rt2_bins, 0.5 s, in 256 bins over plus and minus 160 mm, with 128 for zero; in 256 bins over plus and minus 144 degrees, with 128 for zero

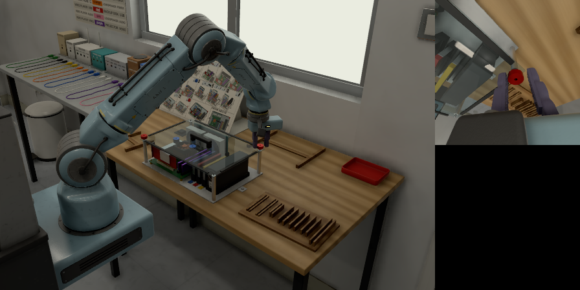R 600 -118 115, 0 0 -100, 85 -53 0, 28. Base. Camera -358 -864 742, 64 61 -46, 69 -72 0

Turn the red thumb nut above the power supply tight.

0 128 122 128 128 128 161 193 128 128 128
